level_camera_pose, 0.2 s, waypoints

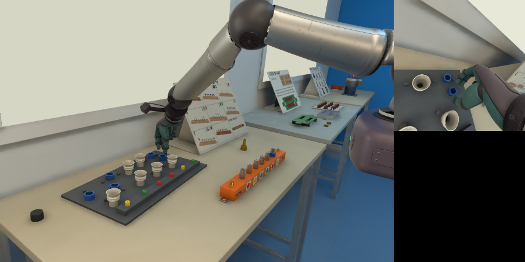R -99 364 955, 0 100 0, -40 0 92, 33, tips 15 23 124, 24 71 126, 7 71 126, -10 40 66, -22 39 59. Base. Camera 418, 2 29 96, 100 -6 0
R475591489500600500460500592033t500500500i500500500m500500500r500500500l500500500 B500500500

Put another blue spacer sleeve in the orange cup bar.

R475593489500600500460500592032i500499500
